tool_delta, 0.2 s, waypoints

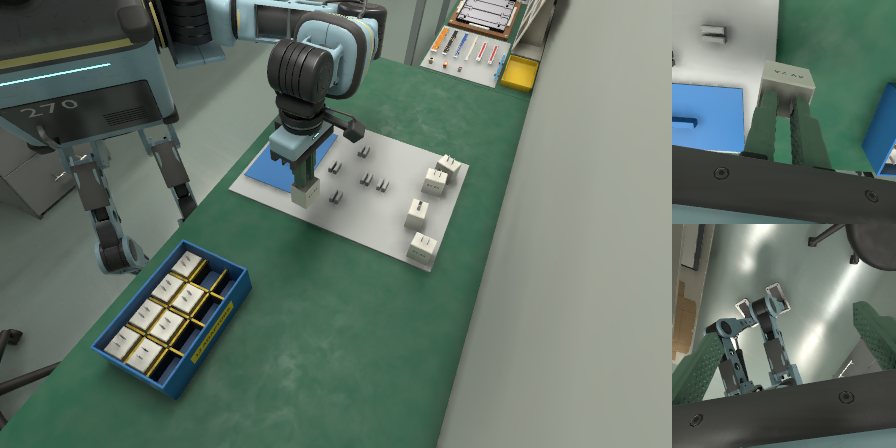R -676 425 374, 0 100 0, -98 0 -18, 110. L -29 523 482, 1 100 0, -54 1 -84, 13. Base. Camera 682, 4 81 59, 100 -5 0

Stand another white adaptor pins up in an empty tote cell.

R500500500 L484551502499500496487 B500500500
